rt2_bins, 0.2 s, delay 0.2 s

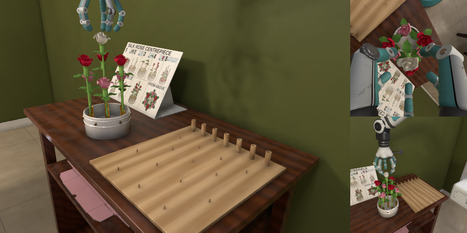R 546 344 368, -5 -1 -100, -1 100 -1, 78, tips 0 -47 147, 45 -15 147, 28 38 147, -28 38 147, -45 -15 147. Base. Camera 135 -471 418, 63 69 -37, 75 -66 3

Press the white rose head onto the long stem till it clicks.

0 118 100 139 129 124 128 129 128 128 128 128 128 128 128 128 128 128 128 128 128 128 128 128 128 128
